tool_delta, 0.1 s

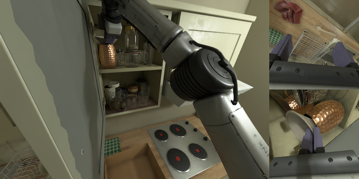R -116 -52 466, -36 62 70, 28 79 -55, 5. L -427 417 -6, 0 100 0, -75 0 -66, 94. Base. Head -41 23. Camera 1779, 0 39 92, 100 0 0

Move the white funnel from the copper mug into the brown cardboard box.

R500499499502500500495 L500500500 B500500500
